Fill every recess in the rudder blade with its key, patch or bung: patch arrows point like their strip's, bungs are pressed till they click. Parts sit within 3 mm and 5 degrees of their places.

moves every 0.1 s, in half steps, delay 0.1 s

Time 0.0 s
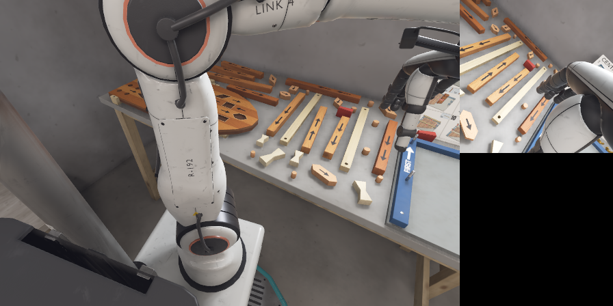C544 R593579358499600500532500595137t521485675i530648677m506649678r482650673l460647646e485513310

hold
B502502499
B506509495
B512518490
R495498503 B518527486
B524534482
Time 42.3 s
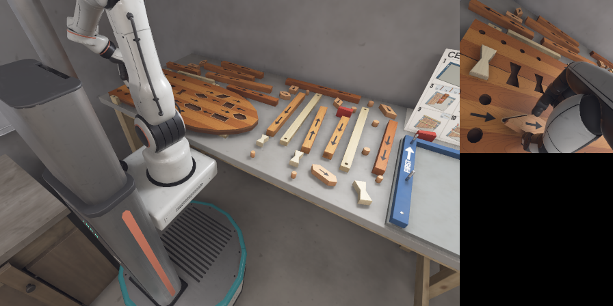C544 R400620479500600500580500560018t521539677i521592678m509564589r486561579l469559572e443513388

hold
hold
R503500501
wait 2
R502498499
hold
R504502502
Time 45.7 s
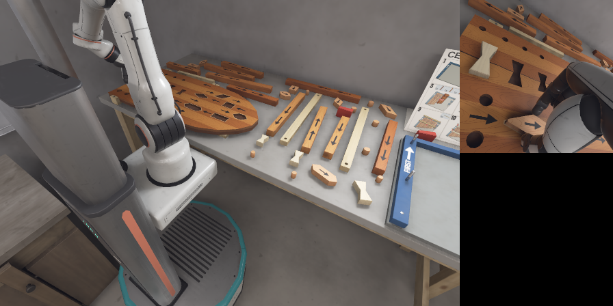C544 R401625481500600500580500560022t521536677i521595678m509564589r486561579l469559572e441513390

R501468502500498500500t500484500i500516500m500501510r500496506l501498507
R503464505500496500500t500483500i500516500m500500509r500498507l500499504
R511474517500490500500i500512500m499500508r500499506l500500503
R518490534500480500500m499499506r500501505l500500502
R522498548500472500500r500500503l501500502
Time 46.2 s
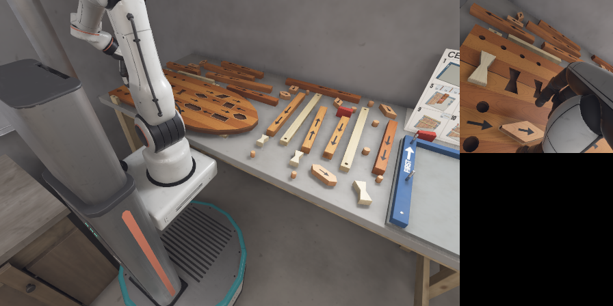C544 R402618483500600500578500563056t521514677i521619678m509562602r486557590l469556580e444513387

R529500558500466500500r500500503l501500502
R531498561503464501500l501500503
R531498561503462501500
R533498563504462499500
R533498563504462499500
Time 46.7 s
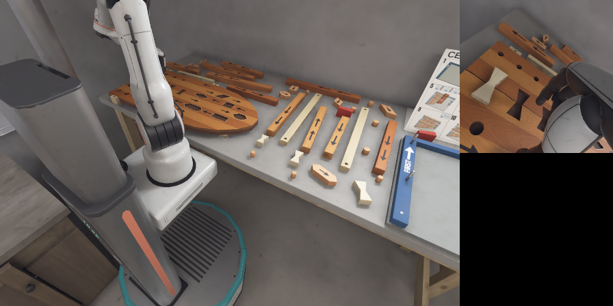C544 R408618497500600498557501582059t521512677i521621678m508562605r486557594l470556584e445513387

R531498561503464501500
R533498563504464502500
R532496565504462502500
R533498563503462501500
R530496559504466499500
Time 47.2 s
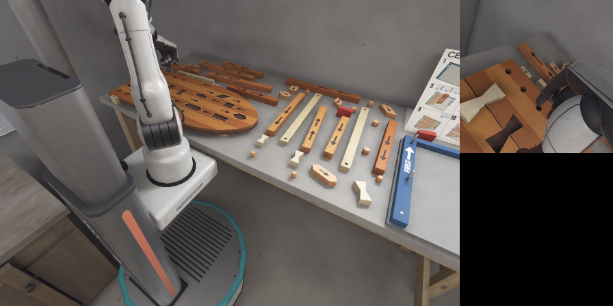C544 R417618514500600498524502597059t521512677i521621678m508562605r486557594l470556584e444513392

R530498555506468501500
R529498553504468502500
R527498551503470501500
R527496554503470501500
R527498554504468502500
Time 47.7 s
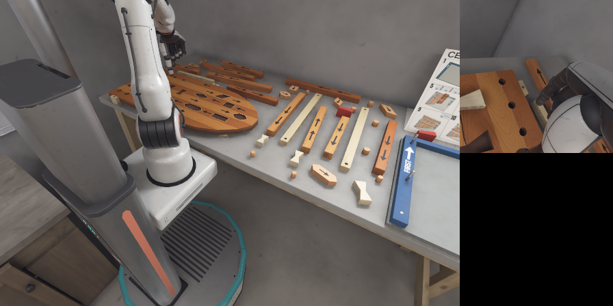C544 R425618531501600499488501599059t521512677i521621678m508562605r486557594l470556584e444515404

R529498558502466503500
R530498559501464502500
R530498562501464502500
R530500562502464503500
R530500562502464503500
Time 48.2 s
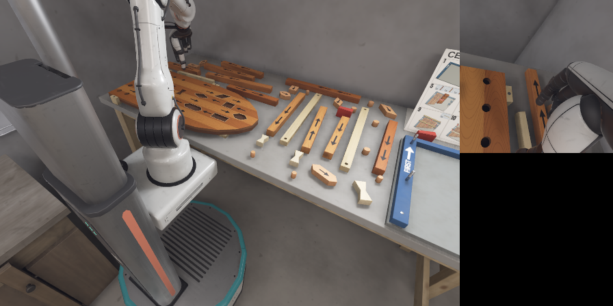C544 R433617548501600499457501590059t521512677i521621678m508562605r486557594l470556584e448521422

R530498562501462502500
R530498562501462502500
R530502562501464502500
R529508558501468502500
R524518546501472502500
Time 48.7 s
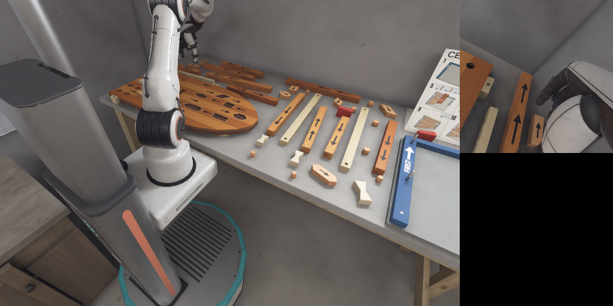C544 R441618565501600500427501569059t521512677i521621678m508562605r486557594l470556584e455537445

R520528537501478502500
R513526523501486502500
R504518507
R500504500
hold
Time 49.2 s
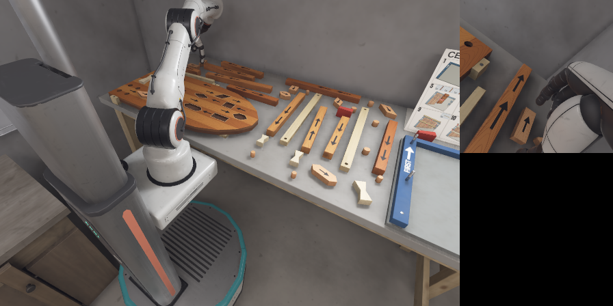C544 R446624574500600500416500555059t521512677i521621678m508562605r486557594l470556584e459553458

hold
hold
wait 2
R499496496
hold
hold
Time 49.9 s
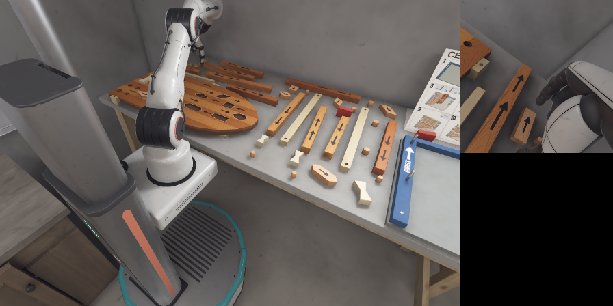C544 R446624574500600500417500555059t521512677i521621678m508562605r486557594l470556584e459553458

hold
R493508500t501502500i500498500
R488520503t501505500i500496500
R488530503i500496500
R494530502t500505500i500495500
R497524499t500504500i500495500
